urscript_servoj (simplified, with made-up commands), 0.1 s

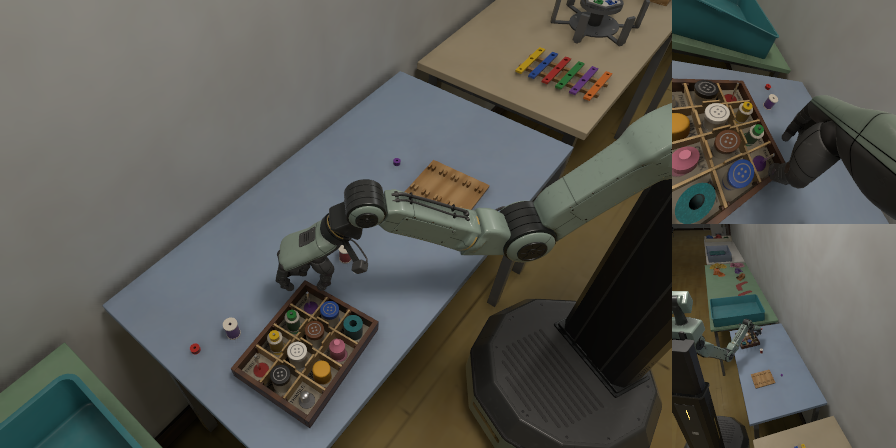R joints 20 35 83 -3 -81 4, 745 -237 94, 0 -1 -100, 91 -42 0, 28, tips 19 23 148, 20 90 150, 8 52 88, -13 48 79. Torso joints 615. Base. Camera 916 355 1025, -25 -59 -77, -90 43 -4
servoj([0.3529, 0.6036, 1.4566, -0.0570, -1.4121, 0.0734])
rq_move(192)
set_thumb([0.019, 0.023, 0.148])
set_index([0.020, 0.090, 0.150])
set_middle([0.008, 0.052, 0.088])
set_ring([-0.013, 0.048, 0.079])
set_torso([0.615])
set_base([0.000, 0.000, 0.0000])

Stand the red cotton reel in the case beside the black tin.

servoj([0.4314, 0.5382, 1.5508, 0.0209, -1.4466, -0.0331])
set_thumb([0.020, 0.022, 0.149])
set_index([0.020, 0.089, 0.150])
set_middle([0.007, 0.052, 0.089])
set_base([0.000, 0.000, 0.0006])
